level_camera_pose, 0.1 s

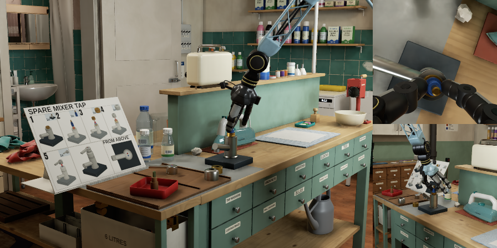R 179 326 1858, -32 92 22, 35 -10 93, 15, tips 0 -21 176, 30 96 175, 0 17 178, -30 101 174. Camera 482, 0 17 99, 100 0 0
R545582714468592522535490593015t500500500i500500500m500500500r500500500

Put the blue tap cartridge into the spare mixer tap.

R545582715469592522534490593017t500499500i500499500m500501500
